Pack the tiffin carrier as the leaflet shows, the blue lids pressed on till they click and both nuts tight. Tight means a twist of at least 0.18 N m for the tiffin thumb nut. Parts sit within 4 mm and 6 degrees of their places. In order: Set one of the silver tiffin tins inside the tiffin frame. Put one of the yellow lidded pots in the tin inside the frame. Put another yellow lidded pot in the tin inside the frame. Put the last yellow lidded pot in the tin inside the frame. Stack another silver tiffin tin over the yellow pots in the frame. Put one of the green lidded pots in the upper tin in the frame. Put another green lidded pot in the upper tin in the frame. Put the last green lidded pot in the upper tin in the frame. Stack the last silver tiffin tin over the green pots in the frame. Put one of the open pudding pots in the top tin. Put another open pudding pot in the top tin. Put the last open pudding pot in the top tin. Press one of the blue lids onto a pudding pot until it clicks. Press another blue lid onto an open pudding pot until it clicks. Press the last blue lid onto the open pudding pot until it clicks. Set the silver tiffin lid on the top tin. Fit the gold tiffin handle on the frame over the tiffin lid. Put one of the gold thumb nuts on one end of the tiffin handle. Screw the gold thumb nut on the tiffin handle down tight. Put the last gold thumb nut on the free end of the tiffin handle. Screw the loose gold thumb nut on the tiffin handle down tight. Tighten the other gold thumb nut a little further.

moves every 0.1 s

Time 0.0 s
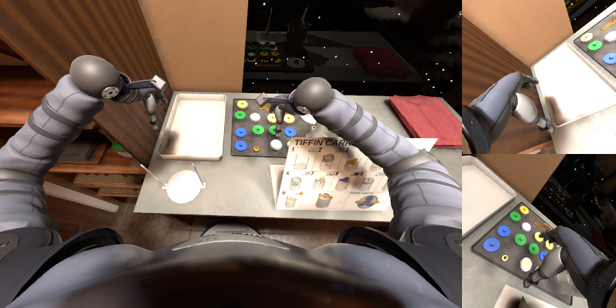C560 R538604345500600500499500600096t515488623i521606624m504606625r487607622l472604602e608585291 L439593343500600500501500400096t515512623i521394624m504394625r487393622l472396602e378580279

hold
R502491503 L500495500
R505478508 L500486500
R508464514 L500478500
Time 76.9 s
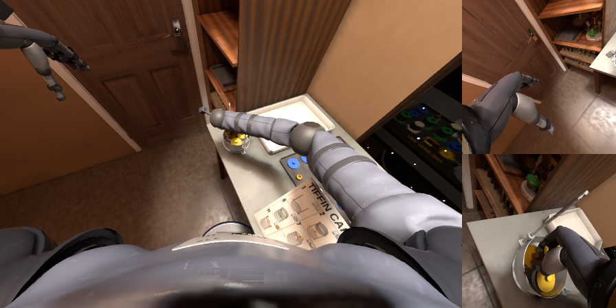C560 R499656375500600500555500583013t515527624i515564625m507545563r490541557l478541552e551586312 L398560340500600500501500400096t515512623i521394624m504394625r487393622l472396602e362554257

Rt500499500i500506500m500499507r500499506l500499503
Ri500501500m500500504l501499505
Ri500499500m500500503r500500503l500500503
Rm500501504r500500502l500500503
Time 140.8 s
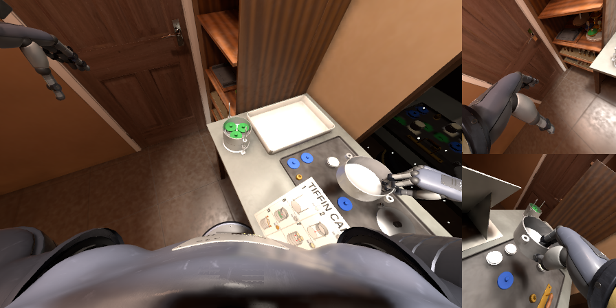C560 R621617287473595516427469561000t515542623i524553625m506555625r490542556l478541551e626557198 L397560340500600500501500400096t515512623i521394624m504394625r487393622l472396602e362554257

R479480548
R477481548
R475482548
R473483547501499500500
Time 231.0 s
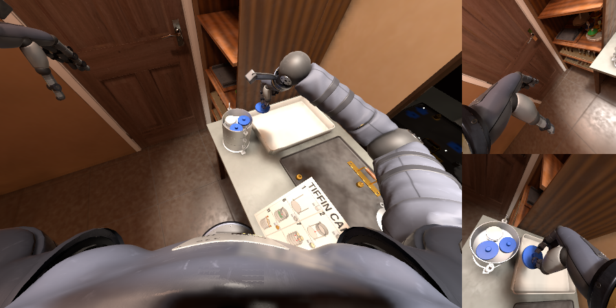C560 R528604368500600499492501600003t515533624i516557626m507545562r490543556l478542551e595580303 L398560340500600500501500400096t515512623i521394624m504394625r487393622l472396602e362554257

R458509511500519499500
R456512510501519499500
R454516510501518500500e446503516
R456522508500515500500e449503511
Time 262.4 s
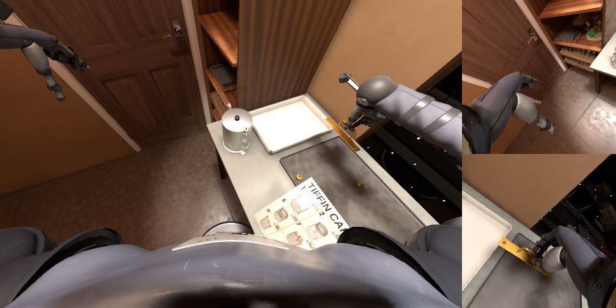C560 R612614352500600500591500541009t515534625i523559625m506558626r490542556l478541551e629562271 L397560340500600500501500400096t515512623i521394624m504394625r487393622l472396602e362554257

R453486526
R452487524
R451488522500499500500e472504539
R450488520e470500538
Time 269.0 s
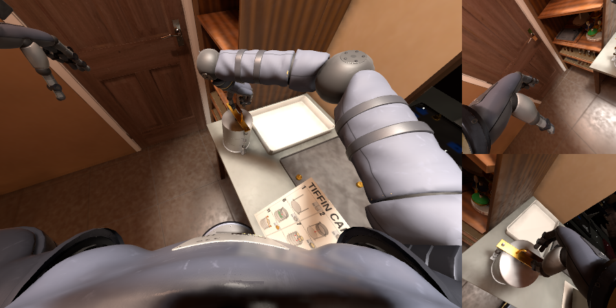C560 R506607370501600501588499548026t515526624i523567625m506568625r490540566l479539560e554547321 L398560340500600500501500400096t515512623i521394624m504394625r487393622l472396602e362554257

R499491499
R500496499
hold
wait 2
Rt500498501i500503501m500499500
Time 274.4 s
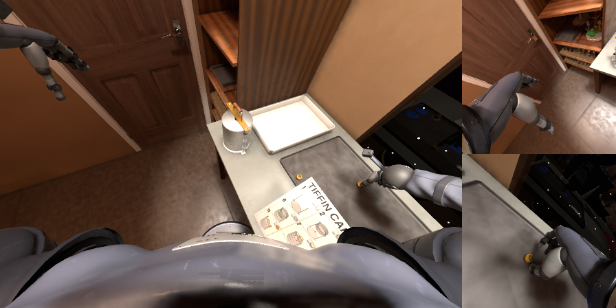C559 R644656308500600500589500545028t515517624i515576625m506543574r490540566l479539560e637552241 L398560340500600500501500400096t515512623i521394624m504394625r487393622l472396602e362554257

hold
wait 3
R499500501
hold
hold
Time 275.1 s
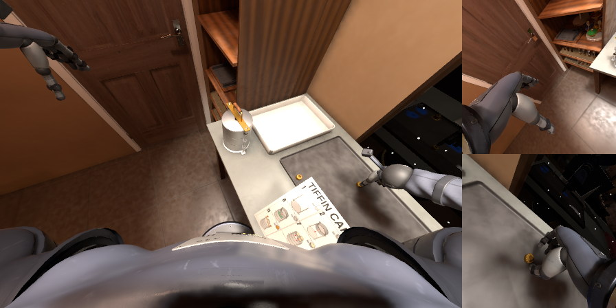C560 R644656309500600500589500545028t515517624i515576625m506543574r490540566l479539560e637552241 L397560340500600500501500400096t515512623i521394624m504394625r487393622l472396602e362554257

hold
R500507499t500505500i500495500
R500514499500501500500
R500517500t500505500i500495500
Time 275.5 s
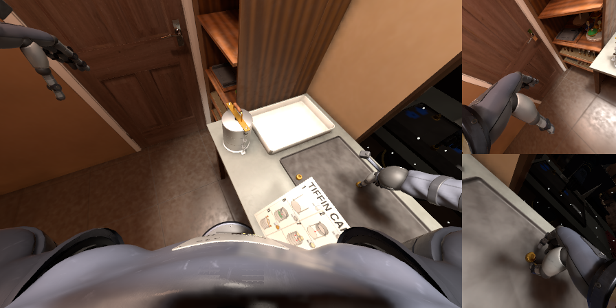C559 R644659309500600500589500545022t515521624i515572626m506543574r490540566l479539560e637552244 L398560340500600500501500400096t515512623i521394624m504394625r487393622l472396602e362554257

R500516501t500504500i500495500
R500514500t500504500i500495500
R500511499t500504500i500494500
R500506499t500504500i500494500
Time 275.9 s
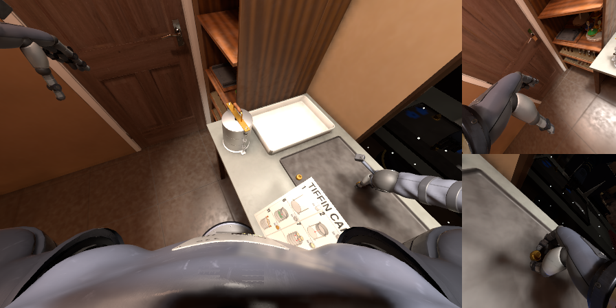C560 R644665309500600500589500545016t515525624i515567626m506543574r490540566l479539560e637554248 L397560340500600500501500400096t515512623i521394624m504394625r487393622l472396602e362554257

Rt500505500i500494500
R500500500t500505500i500499500
Rt500502499i500496499l500500499
Rt500506498i501492497m500500499r500501498l500500498
Rt501510497i502487496m500500497r500500497l501500497
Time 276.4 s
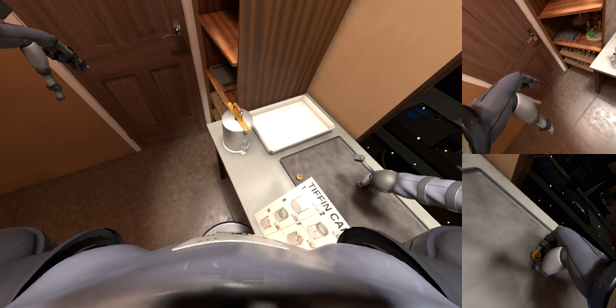C560 R644665309500600500589500545012t515527625i515565626m506543574r490540566l479539560e637555249 L398560340500600500501500400096t515512623i521394624m504394625r487393622l472396602e362554257

Rt501512497
Rm500500497r500500497l501501497
Rm500500497r500500497
Rm500500497r500500497l500500498
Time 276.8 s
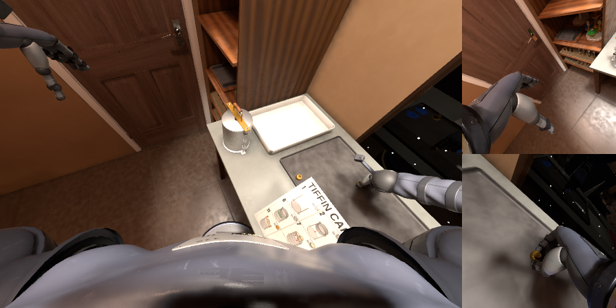C560 R644665309500600500589500545011t515527624i516563625m506544570r490540562l479540556e637555249 L397560340500600500501500400096t515512623i521394624m504394625r487393622l472396602e362554257

R500498500m500500497r500500497l500500498
R500488500
R499475501m500500497r500501497l500501498
R495462505500498500500
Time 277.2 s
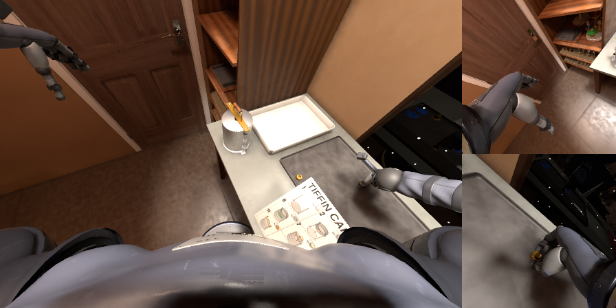C560 R644660309500600500589500545011t515527624i516563625m507544567r490540559l479540554e637553245 L397560340500600500501500400096t515512623i521394624m504394625r487393622l472396602e362554257

R490454512500495500500
R482454520500492500500m500501497r499501498l500501498
R476459526500489500500
R471464531500485500500
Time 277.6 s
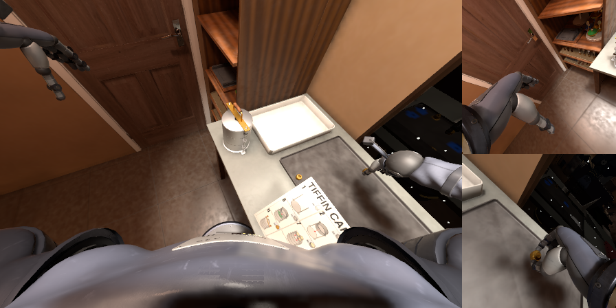C559 R637641317500600500584500554012t515527624i516563625m507545563r490541557l478541551e637550238 L398560340500600500501500400096t515512623i521394624m504394625r487393622l472396602e362554257

R470469532500483500500r500502499
R469474530500481500500
R470478527500481500500
R471481524500481501500
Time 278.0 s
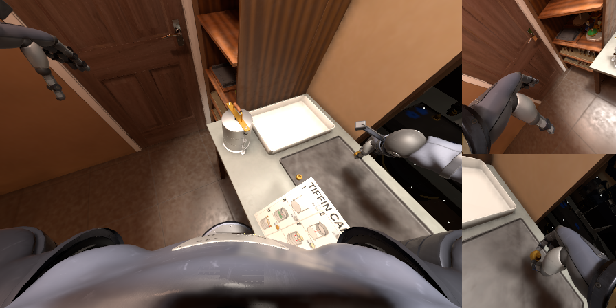C560 R624630329501600500567500575012t515527624i516563625m507545563r490543556l478541551e637550242 L398560340500600500501500400096t515512623i521394624m504394625r487393622l472396602e362554257

R472483522500480501500
R474486520500480500500
R474487519500481500500
R475488517500481500500
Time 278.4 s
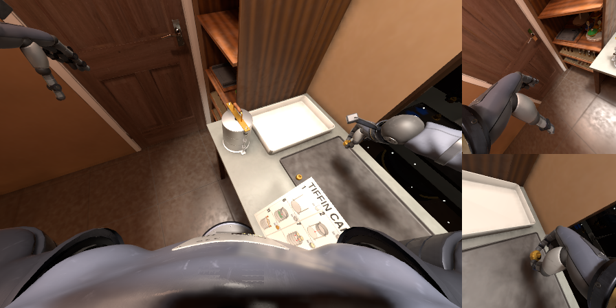C560 R612623338501600499542500591012t515527624i516563625m507545563r490543556l478541551e637550247 L398560340500600500501500400096t515512623i521394624m504394625r487393622l472396602e362554257

R475489516500481501500
R476490515500481501500
R476491514501481500500
R476492512501481500500
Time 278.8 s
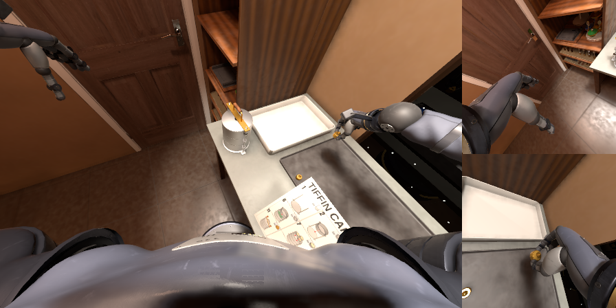C560 R602619344500600500515500599012t515527624i516563625m507545563r490543556l478541551e636551252 L397560340500600500501500400096t515512623i521394624m504394625r487393622l472396602e362554257

R476492512500481501500
R476492511500481501500
R476493511500481500500e497496516
R477493510500481500500e497495516
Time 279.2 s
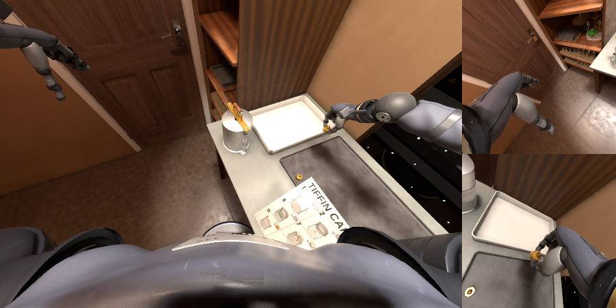C560 R592617349500600499487501599012t515527624i516563625m507545563r490543556l478541551e635550258 L397560340500600500501500400096t515512623i521394624m504394625r487393622l472396602e362554257

R476493509500481500500
R476494508500481500500t502512497i501490497
R475494508500480501500
R476495507500480501500
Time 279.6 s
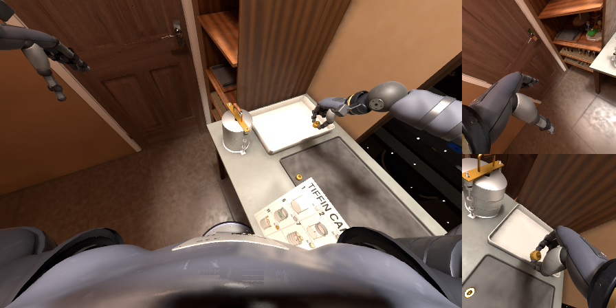C560 R582614353500600499463501593012t515527624i515563625m507545563r490543556l478541551e633550265 L397561340500600500501500400096t515512623i521394624m504394625r487393622l472396602e362554257

R475495506500481500500
R475495506501481500500
R475495505501481500500
R475496504500481500500e491498521
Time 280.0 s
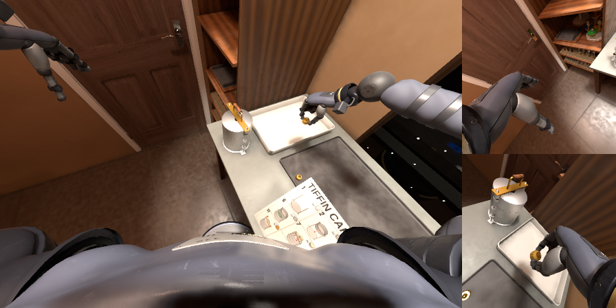C560 R571612356500600500435500576012t516527624i515563625m507545563r490543556l478541551e630550273 L397561340500600500501500400096t515512623i521394624m504394625r487393622l472396602e362554257

R473496504500481500500e490497522
R473495504500481501500
R473496503500481501500
R472496502500481500500
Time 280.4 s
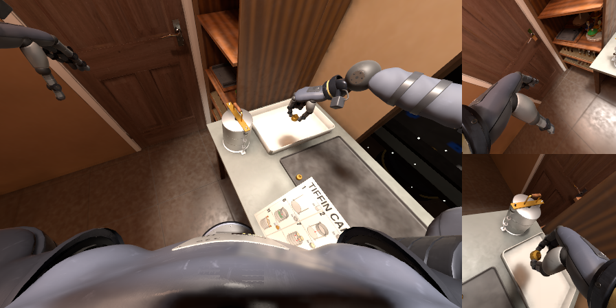C560 R559610357500600500416500555012t516527624i515563625m507545563r490543556l478541551e625549282 L398560340500600500501500400096t515512623i521394624m504394625r487393622l472396602e362554257

R470497501500481500500
R469496500500481500500
R468497499500481500500
R467498498500480500500e479501525
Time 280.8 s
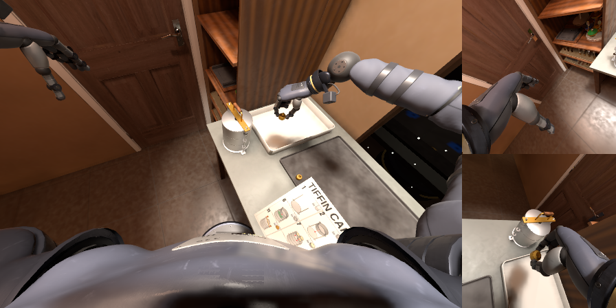C560 R546609357500600500404500529012t516527624i515563625m507545563r490543556l478541551e618551292 L398560340500600500501500400096t515512623i521394624m504394625r487393622l472396602e362554257

R465497498500480500500e477500525
R463497496500481500500e476500524
R460498494500482501500
R457498492500482501500
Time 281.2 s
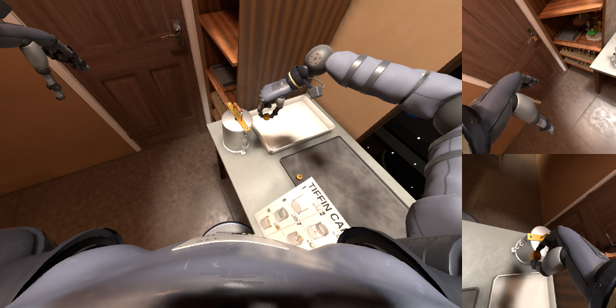C560 R530608356500600500400500501012t516527624i515563625m507545563r490543556l478541551e608551302 L398560340500600500501500400096t515512623i521394624m504394625r487393622l472396602e362554257

R457498491500483500500
R464499492500487500500
R474500494500492500500
R487500496e491496506
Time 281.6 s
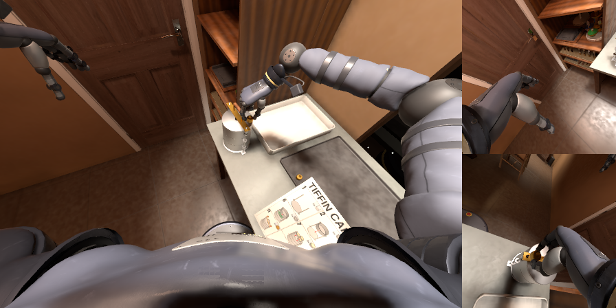C560 R515607353500600499402500481012t516527624i515563625m507545563r490543556l478541551e597553309 L398560340500600500501500400096t515512623i521394624m504394625r487393622l472396602e362554257

R497499499500499500500e496496503 Le500498499
R501499500
hold
hold
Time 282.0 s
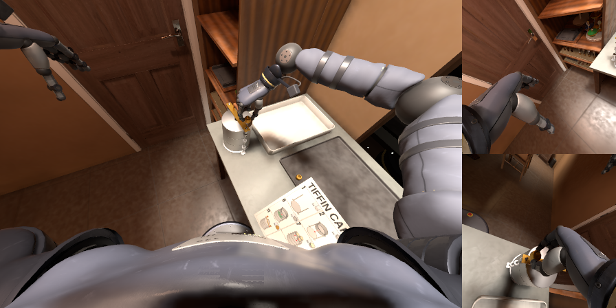C559 R514608352500600499402500480012t516527624i515563625m507545563r490543556l478541551e596552310 L397560340500600500501500400096t515512623i521394624m504394625r487393622l472396602e362554257

hold
hold
hold
R500507500
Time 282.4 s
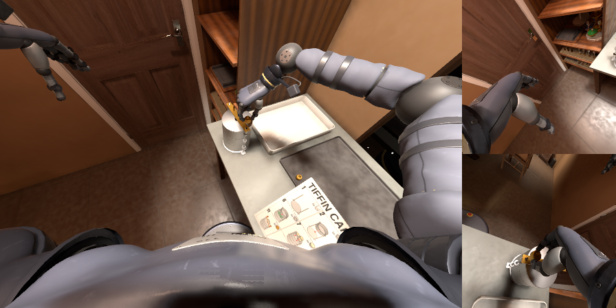C560 R514608352500600500402500480012t516527624i515563625m507545563r490543556l478541551e596552310 L397560340500600500501500400096t515512623i521394624m504394625r487393622l472396602e362554257

R500515500
R499520499
R499519500
R500516500
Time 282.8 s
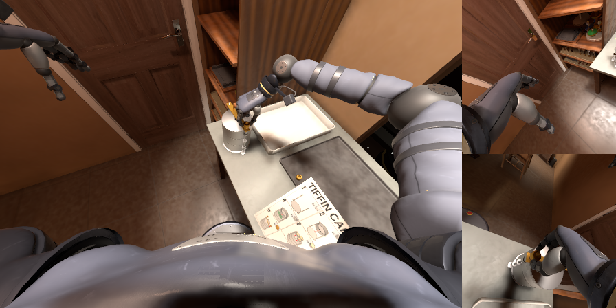C560 R513616352500600499402500480012t516527624i515563625m507545563r490543556l478541551e596556310 L397560340500600500501500400096t515512623i521394624m504394625r487393622l472396602e362554257

R501511500
R501506499
R500502500
hold
hold
